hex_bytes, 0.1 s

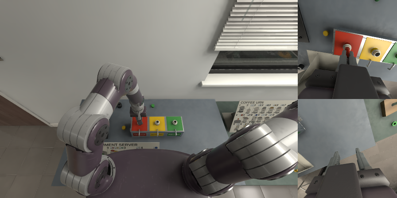R 437 750 164, 1 100 1, 96 0 -28, 52. L -64 765 376, 0 100 0, 100 0 0, 10. Base. Head 0 55. Camera 1734, 0 82 57, 100 0 0

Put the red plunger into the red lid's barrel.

80080080080080080072080380181F800800800ED4800800800800800
